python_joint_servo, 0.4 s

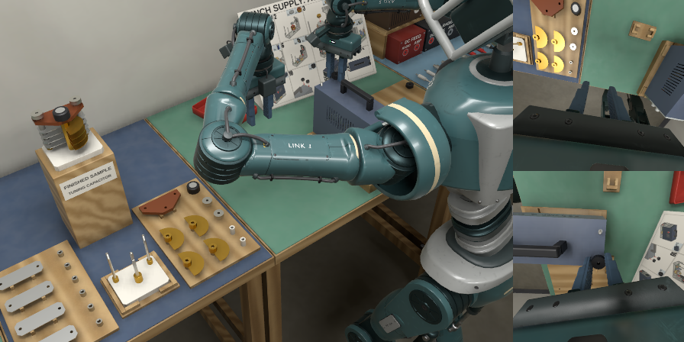R joints 96 15 -87 81 -85 95 141, 488 -24 193, 0 0 -100, 96 27 0, 23. L joints 121 68 -100 116 109 -102 50, 373 298 271, 0 0 -100, 0 -100 0, 34. Torso joints 441. Base. Camera -459 839 1001, 63 -40 -67, -57 -82 -4
right.servo_j([1.670, 0.262, -1.521, 1.422, -1.485, 1.662, 2.461])
right.gripper.move(0.023)
left.servo_j([2.119, 1.179, -1.743, 2.025, 1.905, -1.780, 0.866])
left.gripper.move(0.034)
torso.move(0.441)
base.move(0.000, 0.000, 0.000)

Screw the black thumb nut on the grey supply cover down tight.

right.servo_j([1.671, 0.262, -1.523, 1.422, -1.483, 1.660, 2.570])
right.gripper.move(0.018)
